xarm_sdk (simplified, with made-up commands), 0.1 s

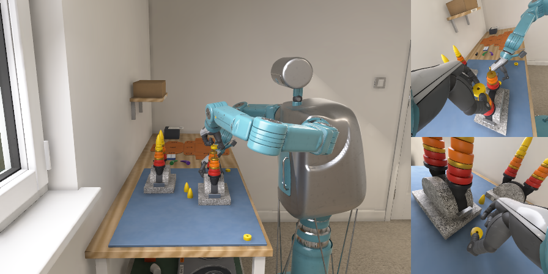R 442 -124 40, -15 39 -91, 93 36 0, 27, tips 17 18 106, 16 75 107, 6 44 74. L 440 43 231, -32 -28 -90, -66 75 0, 16, tips 17 -25 106, 18 -67 108, 6 -45 66. Base. Camera 514 1286 573, -3 -97 -23, -100 2 1
right.set_servo_cartesian([441.7, -124.1, 40.4, -179.9, -25.0, 111.1])
right.set_gripper_position(236)
right.move_thumb(16.6, 17.9, 106.2)
right.move_index(16.3, 75.3, 107.5)
right.move_middle(6.3, 43.7, 73.7)
left.set_servo_cartesian([439.7, 42.9, 230.7, 179.8, -25.4, -138.6])
left.set_gripper_position(140)
left.move_thumb(17.1, -25.0, 106.4)
left.move_index(17.5, -67.2, 108.0)
left.move_middle(6.3, -44.6, 65.6)
base.move(0.0, 0.0, 0.0)

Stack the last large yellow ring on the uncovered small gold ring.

right.set_servo_cartesian([441.7, -124.1, 38.4, -179.9, -25.0, 111.1])
right.set_gripper_position(235)
right.move_thumb(17.0, 18.5, 107.1)
right.move_index(16.2, 75.5, 107.7)
right.move_middle(6.3, 43.8, 73.4)
left.set_servo_cartesian([440.7, 42.9, 228.7, 179.8, -25.4, -138.6])
left.set_gripper_position(110)
left.move_thumb(17.0, -26.2, 105.6)
left.move_index(18.2, -62.6, 106.4)
left.move_middle(6.3, -44.6, 65.2)
